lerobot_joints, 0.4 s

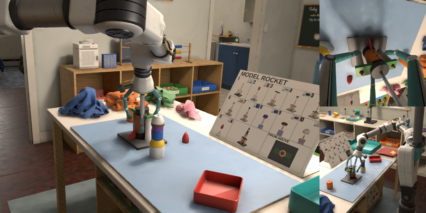R joints 103 53 -117 100 -82 50 163, 564 -146 89, 19 30 -93, 48 80 36, 89, tips 0 -52 199, 44 25 199, -44 26 200. Torso joints 319. Camera -2 -1073 456, 55 79 -27, 83 -56 4
{"j1.pos": 103.2, "j2.pos": 53.1, "j3.pos": -116.7, "j4.pos": 100.0, "j5.pos": -81.9, "j6.pos": 50.2, "j7.pos": 163.0, "grip.pos": 51, "thumb_x.pos": 0.0, "thumb_y.pos": -51.5, "thumb_z.pos": 199.1, "index_x.pos": 43.8, "index_y.pos": 25.2, "index_z.pos": 199.3, "middle_x.pos": -44.0, "middle_y.pos": 25.8, "middle_z.pos": 199.5, "t1.pos": 318.8}

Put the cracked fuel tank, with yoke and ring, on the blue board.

{"j1.pos": 102.6, "j2.pos": 52.6, "j3.pos": -117.2, "j4.pos": 99.7, "j5.pos": -82.4, "j6.pos": 49.1, "j7.pos": 163.2, "grip.pos": 49, "thumb_x.pos": 0.0, "thumb_y.pos": -48.5, "thumb_z.pos": 199.1, "index_x.pos": 40.8, "index_y.pos": 24.2, "index_z.pos": 199.3, "middle_x.pos": -42.0, "middle_y.pos": 23.8, "middle_z.pos": 199.5, "t1.pos": 318.9}
